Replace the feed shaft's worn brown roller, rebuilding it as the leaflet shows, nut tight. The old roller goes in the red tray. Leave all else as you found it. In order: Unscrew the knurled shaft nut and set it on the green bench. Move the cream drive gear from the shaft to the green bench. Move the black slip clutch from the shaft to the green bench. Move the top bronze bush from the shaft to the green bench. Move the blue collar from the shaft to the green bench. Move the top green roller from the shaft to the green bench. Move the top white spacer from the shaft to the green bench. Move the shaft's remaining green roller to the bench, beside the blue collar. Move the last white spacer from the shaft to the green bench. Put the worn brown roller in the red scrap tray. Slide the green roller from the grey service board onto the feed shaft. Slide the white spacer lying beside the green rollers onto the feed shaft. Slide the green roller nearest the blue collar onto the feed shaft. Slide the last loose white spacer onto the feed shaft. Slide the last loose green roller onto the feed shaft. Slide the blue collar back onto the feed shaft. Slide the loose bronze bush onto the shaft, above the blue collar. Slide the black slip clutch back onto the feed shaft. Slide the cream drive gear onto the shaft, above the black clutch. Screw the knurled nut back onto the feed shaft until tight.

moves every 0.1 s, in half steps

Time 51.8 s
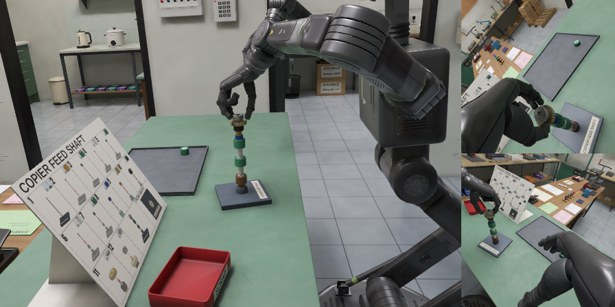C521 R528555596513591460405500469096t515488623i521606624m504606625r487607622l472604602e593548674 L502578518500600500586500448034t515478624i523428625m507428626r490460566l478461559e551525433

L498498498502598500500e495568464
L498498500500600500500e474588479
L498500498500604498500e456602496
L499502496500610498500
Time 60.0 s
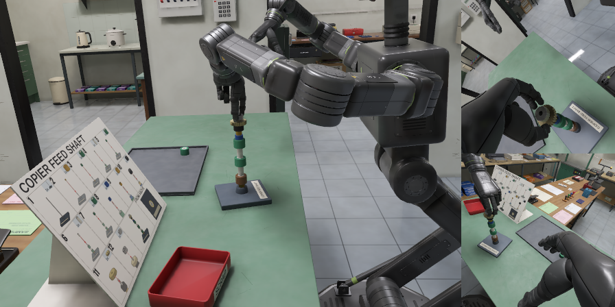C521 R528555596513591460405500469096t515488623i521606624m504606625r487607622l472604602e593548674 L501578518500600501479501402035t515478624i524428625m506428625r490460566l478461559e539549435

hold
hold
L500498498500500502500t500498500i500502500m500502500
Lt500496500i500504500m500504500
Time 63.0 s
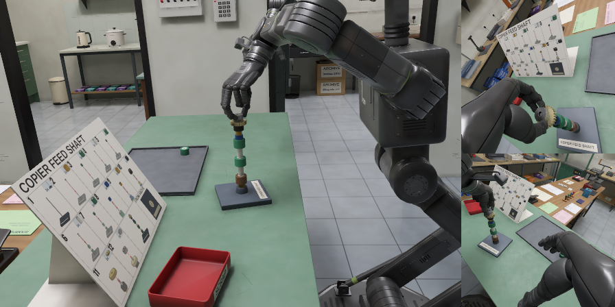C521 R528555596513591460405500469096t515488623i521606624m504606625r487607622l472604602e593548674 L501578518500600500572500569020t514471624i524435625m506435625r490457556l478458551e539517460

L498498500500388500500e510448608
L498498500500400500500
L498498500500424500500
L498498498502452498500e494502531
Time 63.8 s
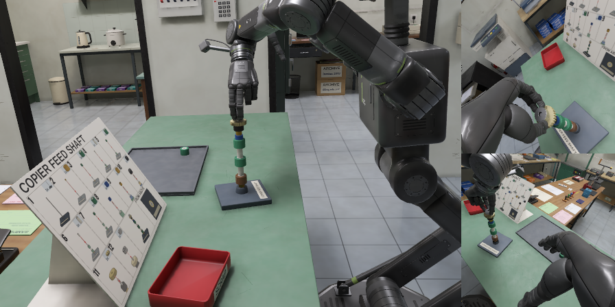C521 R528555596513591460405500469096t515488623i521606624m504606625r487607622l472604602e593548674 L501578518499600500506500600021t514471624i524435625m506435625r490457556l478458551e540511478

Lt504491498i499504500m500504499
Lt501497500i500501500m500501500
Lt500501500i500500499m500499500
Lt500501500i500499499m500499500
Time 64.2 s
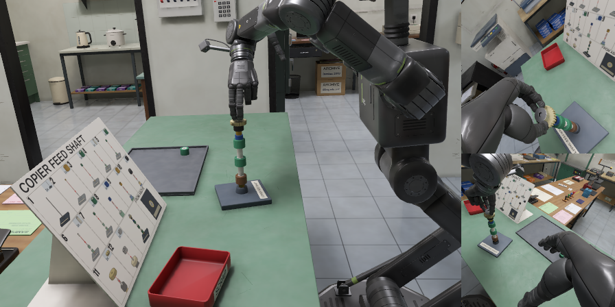C521 R528555596513591460405500469096t515488623i521606624m504606625r487607622l472604602e593548674 L501578518499600500506500600023t514473624i524435625m506434625r490457556l478458551e540511478

Lt500502500i500498500m500498500
Lt500502500i500497500m500498500
Lt500504500i500496500m500495499r500501502l500501501
L502498498500500500500t501504500i500496500m500495499r500502504l500502504
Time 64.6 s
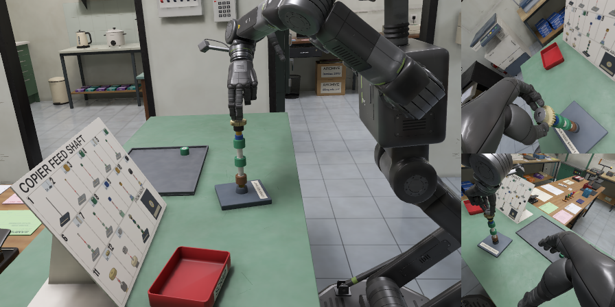C521 R528555596513591460405500469096t515488623i521606624m504606625r487607622l472604602e593548674 L501578518500600500506500600030t514476624i524431625m506430625r490458557l478459551e540511478

Lm500496500r500503505l501503504
Lm500499500r500501506l501501505
L502500498500504500500m500500501
L502500498500520500500i500499500r500500504l500500503
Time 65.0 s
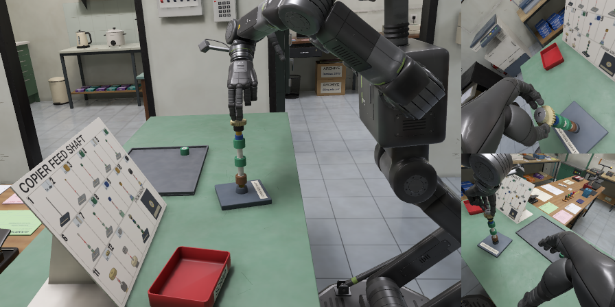C521 R528555596513591460405500469096t515488623i521606624m504606625r487607622l472604602e593548674 L501578519500600500508500600034t515478624i524429625m506428625r490459563l479460557e540511478

L503498496500542500500
L503496496500572500500r500500502l500500502
L503498496500596500500r500500501
L505498497500610500500e522500417
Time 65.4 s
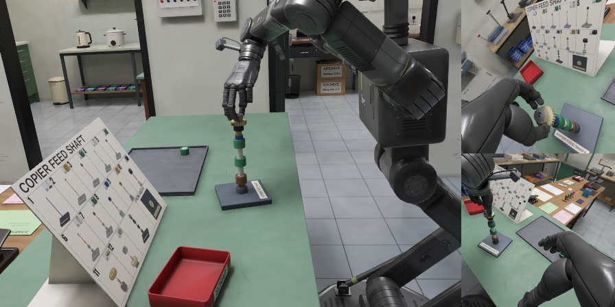C521 R528555596513591460405500469096t515488623i521606624m504606625r487607622l472604602e593548674 L501578518500600500555500584035t515478624i524428625m506428625r490460566l478461559e542510470

L503498496502614500500
L503498496502612500500e526520397
L503498496500612500500
L503498496500612500500
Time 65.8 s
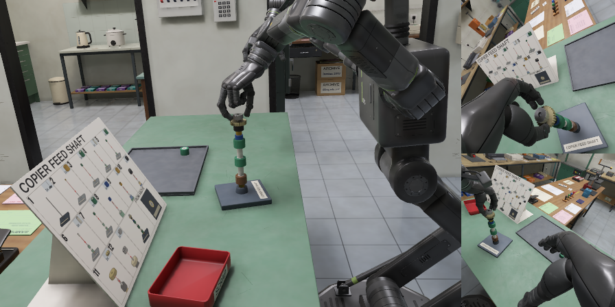C521 R528555596513591460405500469096t515488623i521606624m504606625r487607622l472604602e593548674 L501578518500600500597500523035t515478624i524428625m506428625r490460566l478461559e546513451

L503498496500612500500e526560395
L501500496502610500500
L501500496502610500500e523566423
L499500496502606500500
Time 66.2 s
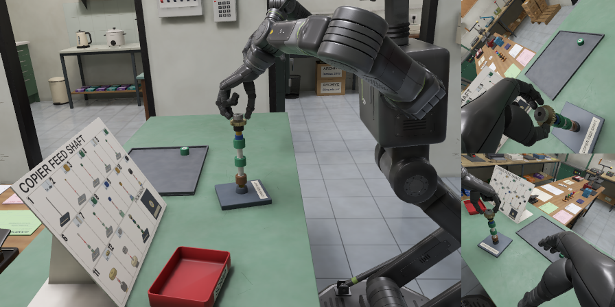C521 R528555596513591460405500469096t515488623i521606624m504606625r487607622l472604602e593548674 L501578518500600499588500452035t515478624i524428625m506428625r490460566l478461559e551525433

L498496498502600500500
L498498498502600500500e477582479
L498498498500604498500e460596494
L499502496500608498500
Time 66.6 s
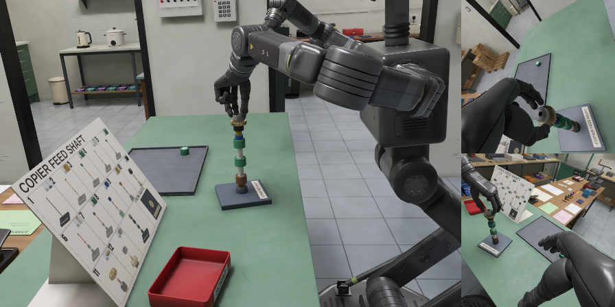C521 R528555596513591460405500469096t515488623i521606624m504606625r487607622l472604602e593548674 L501578518500600499538499407035t515478624i524428625m506428625r490460566l478461559e548540428

L498500498500610498500
L500498500502596500500
L500498502502574500500
L502498500500544500500
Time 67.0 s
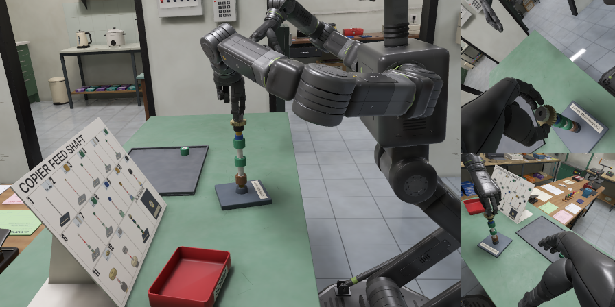C521 R528555596513591460405500469096t515488623i521606624m504606625r487607622l472604602e593548674 L501578518500600500481500402035t515478624i524428625m506428625r490460566l478461559e539548435

L502498498500520500500
hold
Lm500502500
Lt500496501i500505501m500505500
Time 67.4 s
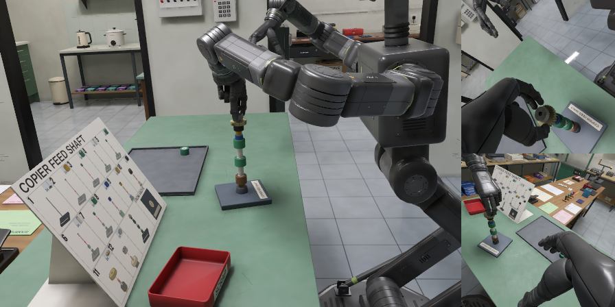C521 R528555596513591460405500469096t515488623i521606624m504606625r487607622l472604602e593548674 L501578518500600501476501403034t515478624i524428625m506428625r490460566l478461559e538549437

Li500509501m500505500
Lt500495500i500504500m500505500
Li500502500
Lt500495499i499503499m500502499
Lt501491497i499506498m500504498r500500497l501500498
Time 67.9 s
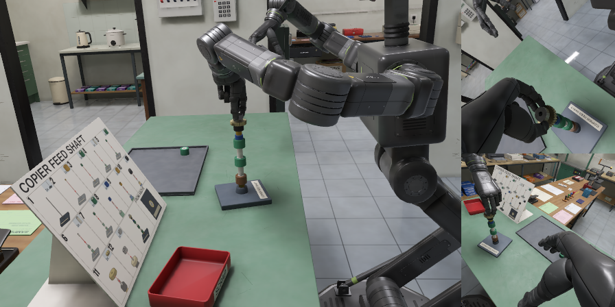C521 R528555596513591460405500469096t515488623i521606624m504606625r487607622l472604602e593548674 L501578518500600500476500403024t515472624i524433626m506434626r490460566l478461559e538549437

Lt501491497
Lt501491497i499507498m500505498r500500497l501500497
L502498498500486500500t501491498r500500497
L502498498500468500500l500500498
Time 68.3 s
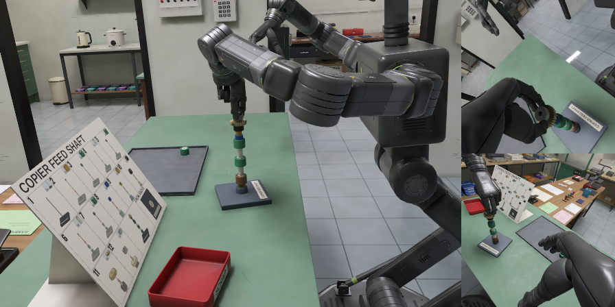C521 R528555596513591460405500469096t515488623i521606624m504606625r487607622l472604602e593548674 L501578518500600500479500402021t515471624i524434625m506434625r490460562l479460556e538549436

L502498498500438502500r500500497l500500498
L503498496500412502500t501490498l500500498e543476457
L503496496500398500500t502489498i499507499m500505499r500499497l500499498
L504496499502396500500t502488497i499508498m500506498l500499498
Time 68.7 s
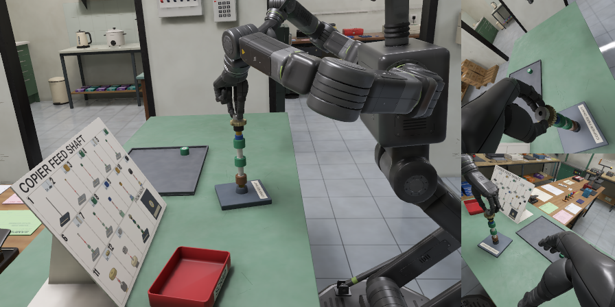C521 R528555596513591460405500469096t515488623i521606624m504606625r487607622l472604602e593548674 L501578518500600499537499407021t515470624i524434626m507434625r490459559l479460553e545545429

L502498500502396500500i499509498r500499498l500499498e526454491
L502498500500398500500r500499498l500499498
L502498500500396500500m499506498
L502498500500392500500t502487496r499499499l500499499
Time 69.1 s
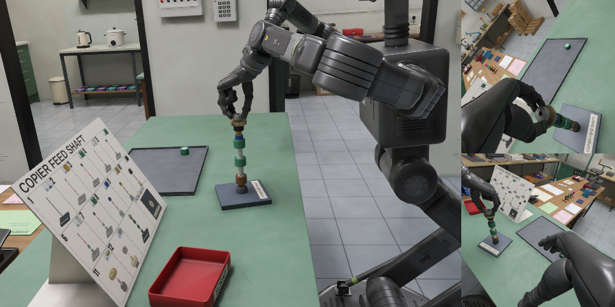C521 R528555596513591460405500469096t515488623i521606624m504606625r487607622l472604602e593548674 L501578518500600500588500452021t514471624i524435626m506435625r490458556l478459551e548536430

L502498500500390500500e474442560
L502498502500388500500
L500498502500386500500e466438595
L500498502500386500500
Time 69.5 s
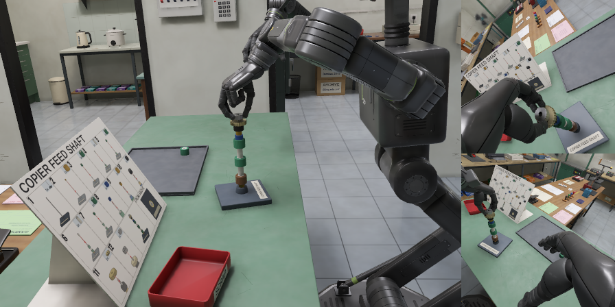C521 R528555596513591460405500469096t515488623i521606624m504606625r487607622l472604602e593548674 L501578518500600501599500514020t514471624i524435626m506436625r490458556l478458551e542526443

L500498502500386500500e471452609
L500498502498388500500e490436614
L500498500498388498500t505486497r500499500e508426618
L500498500500386498500e511440614
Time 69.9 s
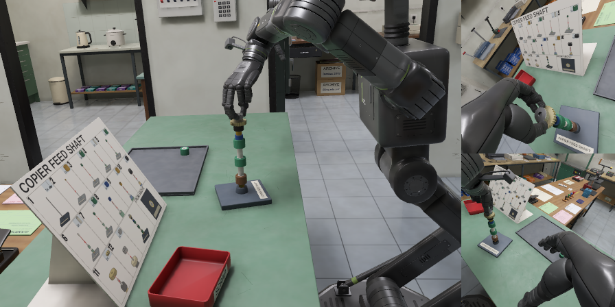C521 R528555596513591460405500469096t515488623i521606624m504606625r487607622l472604602e593548674 L501578518500600500563500577020t513471624i524436625m506436625r490458556l478458551e540514464

L500498500500394498500e508462597
L498498500500416500500e504480574
L498498500500444500500
L500498498502470498500
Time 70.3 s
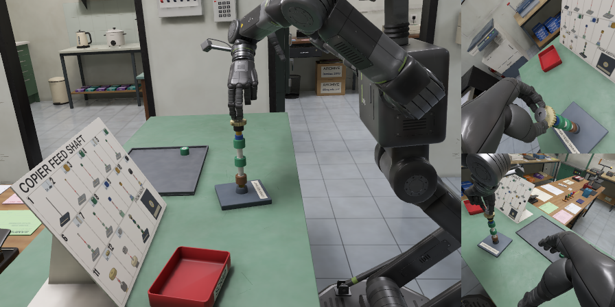C521 R528555596513591460405500469096t515488623i521606624m504606625r487607622l472604602e593548674 L501577518499600499509501600020t514471624i524436625m506435625r490457556l478458551e541509478

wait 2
Lt504488496i499506498m500504498
Lt502495499i499502500m500502500
Lt500501500i500499500m500499500
Lt500501500i500499500m500499500
Lt500501500i500498500m500498500
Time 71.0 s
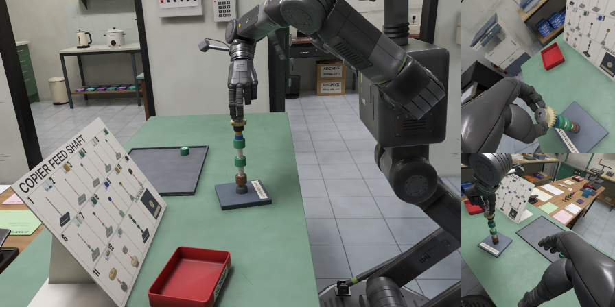C521 R528555596513591460405500469096t515488623i521606624m504606625r487607622l472604602e593548674 L501577518500600500506500600024t513473624i524435626m506434625r490457556l478458551e541509479

Lt500502500i500497500m500498500
L502500500500500500500t500504500i500495500m500495500
Lt501505500i500495500m500494500r500502504l500500503
Lm501497500r500501504l501502505
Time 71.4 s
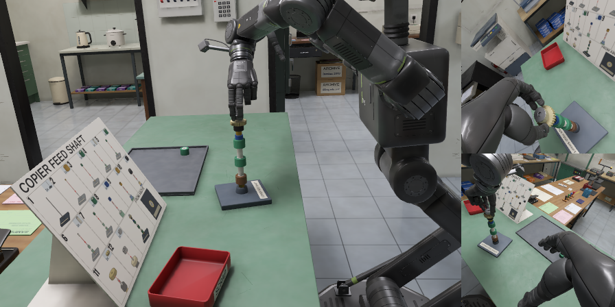C521 R528555596513591460405500469096t515488623i521606624m504606625r487607622l472604602e593548674 L501578518500600500506500600032t513477624i524430626m506429625r490458557l478458552e541509479

Lr500502507l501503504
L503498496500502500500t501500500l501502504
L503498496500516500500r500501505l500500503
L502498498500536500500r500500502l500500503
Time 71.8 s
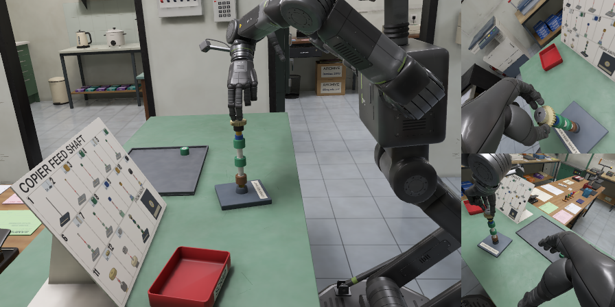C521 R528555596513591460405500469096t515488623i521606624m504606625r487607622l472604602e593548674 L501578518500600500512500599035t515478624i524428626m507429625r490460565l478460558e541509479

L502498498500568500500r500500502e516488460
L503498496500596500500
L503496496500612500500
L503498496502618500500e525508399
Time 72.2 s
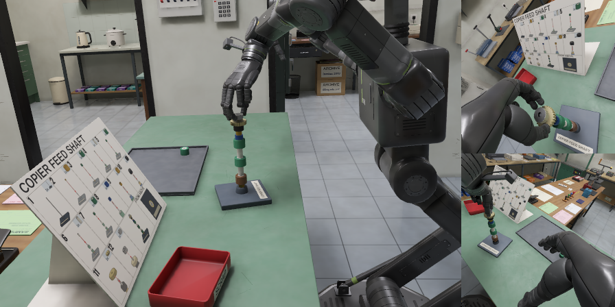C521 R528555596513591460405500469096t515488623i521606624m504606625r487607622l472604602e593548674 L501578518500600500569500573034t515478624i524428626m507429625r490460566l478461559e544508468

L503498496502618500500
L503498496500616500500
L503498496500616500500e526550385
L503498496502616500500
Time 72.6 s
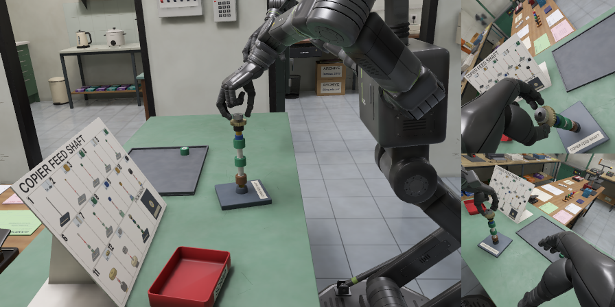C521 R528555596513591460405500469096t515488623i521606624m504606625r487607622l472604602e593548674 L501578518501600499600499504034t515478624i524428626m507429625r490460566l478461559e549514447

L501498496502614500500
L501500496502610500500e517570422
L499498496502604500500
L498498498502600500500
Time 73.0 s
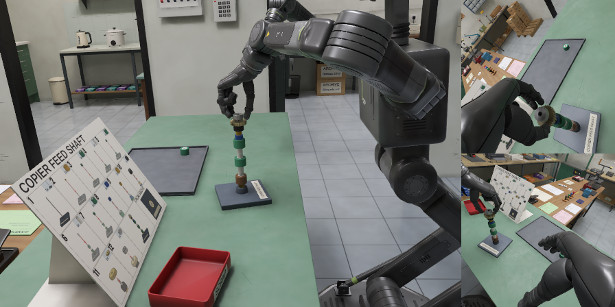C521 R528555596513591460405500469096t515488623i521606624m504606625r487607622l472604602e593548674 L501577518500600499582500443034t515478624i524428626m507429625r490460566l478461559e552527431

L498498498502598500500e476586477
L498500498500602500500e458598494
L498500498500610498500
L498500498500616498500
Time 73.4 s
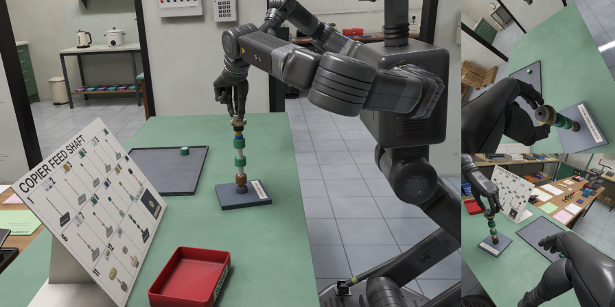C521 R528555596513591460405500469096t515488623i521606624m504606625r487607622l472604602e593548674 L501578517500600499519499402034t515478624i524428626m507429625r490460566l478461559e546543429

L500498500502614500500
L502498500502596500500
L502498500500570500500
L502498500500538500500
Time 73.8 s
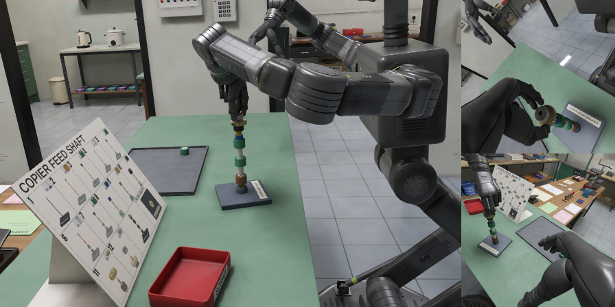C521 R528555596513591460405500469096t515488623i521606624m504606625r487607622l472604602e593548674 L501577518500600500462500407034t515478624i524428626m507429625r490460566l478461559e537548439

hold
hold
Lt500497500i500504500m500503500
Lt500495500i500506500m500505500
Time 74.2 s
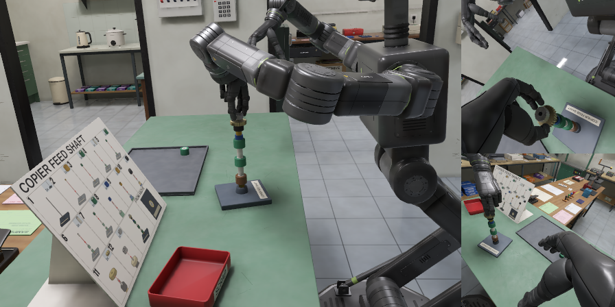C521 R528555596513591460405500469096t515488623i521606624m504606625r487607622l472604602e593548674 L501577518500600501459501409033t515477624i524429626m507429625r490460566l478461559e535549440

Lt500495500i500506500m500505500
Lt500495500i500506500m500505500
Lt500496500i500502499m500504500
Lt500498499i499503499m500501499
Lt501493498i499505498m500503498r500500498l501500499
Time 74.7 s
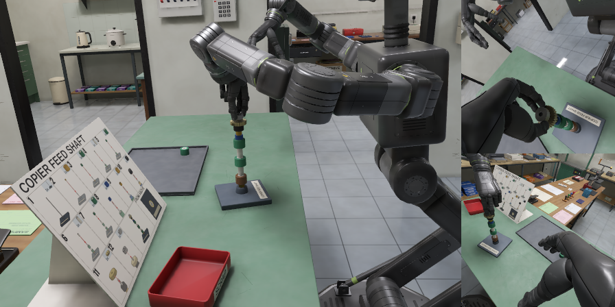C521 R528555596513591460405500469096t515488623i521606624m504606625r487607622l472604602e593548674 L501577518500600500459500409023t515472624i524434626m507435625r490460566l478461559e535549440

Lt501491497i499506498r500500497l501500497
L501498496500496500500t501492498
L502498498500482500500i499507499m499504499r500500497l501500497
L502498498500460500500r500500497e522490472
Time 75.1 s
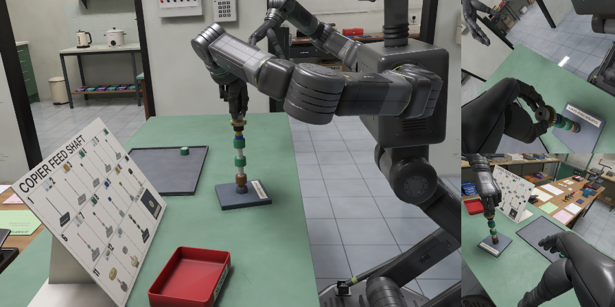C521 R528555596513591460405500469096t515488623i521606624m504606625r487607622l472604602e593548674 L501578518500600500466500406021t515471624i524435626m506435625r490460562l479461556e536549439

L503498496500430500500l500500498
L503498496500406500500t501492498m500503499r500500497l500500498
L503498496500392500500t501490498m500504499l500500498e553472447
L502498498500390500500t501488497i498508497m500505498r500499497l500499498
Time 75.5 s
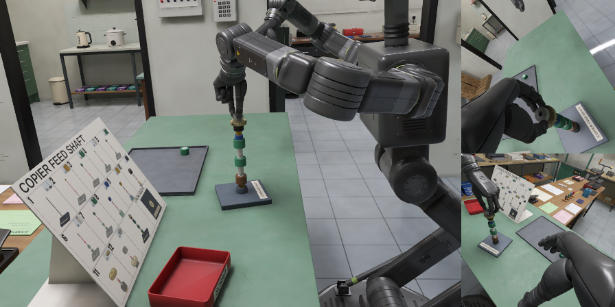C521 R528555596513591460405500469096t515488623i521606624m504606625r487607622l472604602e593548674 L501577518500600500526499404020t514471624i524435626m506435625r490460559l479461553e544545431

L502498498500394502500t502488497
L502498498502396502500m500506498r500499498l500499499e523454496
L502498498502396502500i499508498r500499499l500499499
L502498500502396500500
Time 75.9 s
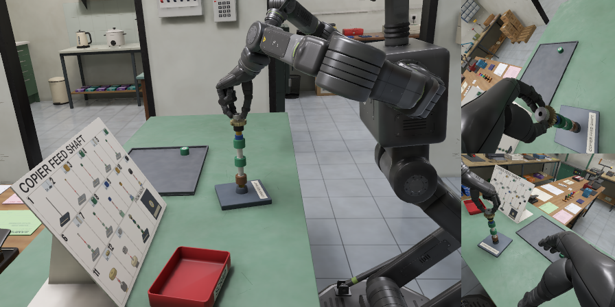C521 R528555596513591460405500469096t515488623i521606624m504606625r487607622l472604602e593548674 L501578518500600500582500442020t515471624i524435625m506436625r490459557l478459552e549537429

L502498500500392500500e482440554
L502498500500388500500r499499499l500499499
L502498500500386500500e469434590
L500498502500388500500
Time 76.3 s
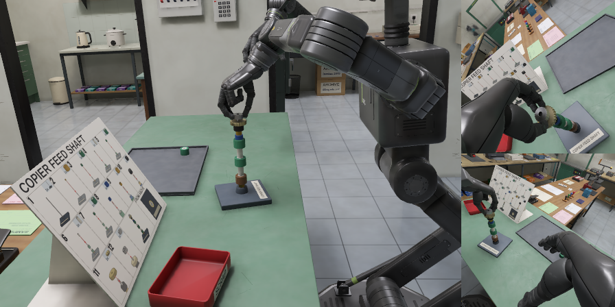C521 R528555596513591460405500469096t515488623i521606624m504606625r487607622l472604602e593548674 L501577518500600500599500512020t514471624i524436625m506436625r490458556l478458551e545526441

L500498502500386500500e468448606
L500498500500386498500e473456609
L500498500500386498500e489448612
L500498500500388498500e501446612
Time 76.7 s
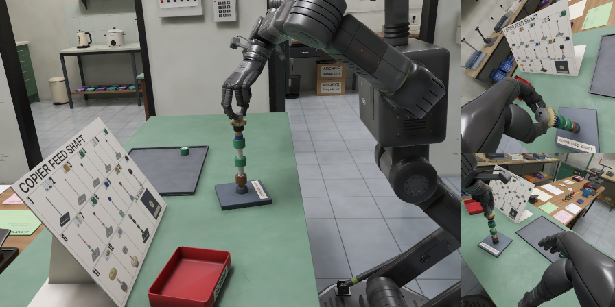C521 R528555596513591460405500469096t515488623i521606624m504606625r487607622l472604602e593548674 L501577518500600501565500576020t514471624i524436625m506436625r490458556l478458551e540516460

L500498500498400500500e510452600
L500498500500424500500e510468577
L500498500500452498500
L500498500502478498500
